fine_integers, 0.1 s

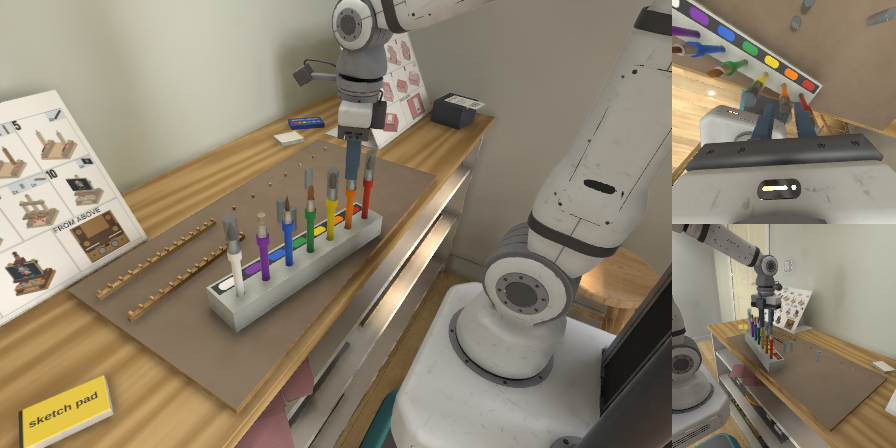R 374 -36 187, 0 0 -100, 39 -92 0, 29. Base. Camera 111 499 502, 38 -71 -59, -86 -50 5
37357,-3581,18661,30782,6252,-9,2882,0,0,0

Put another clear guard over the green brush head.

37363,-3581,20144,30801,6252,-30,2882,11,2,0
